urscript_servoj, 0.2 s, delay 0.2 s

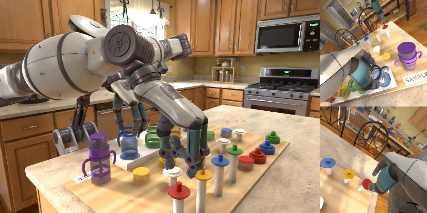R joints 121 42 -77 65 70 -68 24, 987 -351 173, 0 0 -100, 100 0 0, 16, tips 21 32 153, 23 83 155, 8 55 93. L joints 139 7 -99 104 71 -88 106, 655 -204 143, -1 0 -100, -99 -14 1, 54, tips 21 -19 153, 33 -94 155, 9 -94 154. Torso joints 405. Base. Camera 1218 -667 373, -65 73 -21, 74 67 0
servoj([2.1041, 0.7313, -1.3503, 1.1326, 1.2282, -1.1872, 0.4207]) # right
rq_move(220) # right
set_thumb([0.021, 0.032, 0.153]) # right
set_index([0.023, 0.083, 0.155]) # right
set_middle([0.008, 0.055, 0.093]) # right
servoj([2.4189, 0.1272, -1.7364, 1.8202, 1.2413, -1.5388, 1.8470]) # left
rq_move(140) # left
set_thumb([0.021, -0.019, 0.153]) # left
set_index([0.033, -0.094, 0.155]) # left
set_middle([0.009, -0.094, 0.154]) # left
set_torso([0.405])
set_base([0.000, 0.000, 0.0000])

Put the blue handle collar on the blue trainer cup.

set_middle([0.008, 0.055, 0.092]) # right
servoj([2.4070, 0.1235, -1.7437, 1.8201, 1.2317, -1.5375, 1.8517]) # left
rq_move(172) # left
set_thumb([0.021, -0.036, 0.151]) # left
set_index([0.033, -0.085, 0.154]) # left
set_middle([0.009, -0.085, 0.152]) # left
set_base([0.000, 0.000, -0.0002])
